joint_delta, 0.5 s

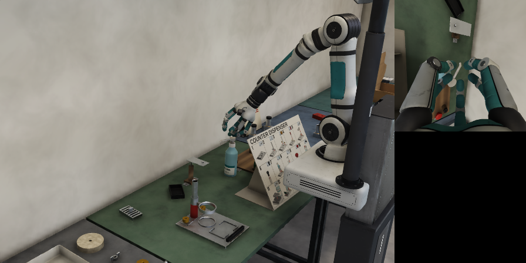R joints 11 2 136 57 26 -16, 528 6 236, 49 28 -82, 68 -72 16, 35, tips 0 -26 147, 24 -8 146, 15 20 146, -14 20 146, -24 -7 146. Torso joints 716. Base. Camera -439 1542 943, 55 -75 -37, -79 -61 3

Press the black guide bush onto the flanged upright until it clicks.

R647586446584473367501t500500500i500500500m500500500r500500500l500500500 B500500500
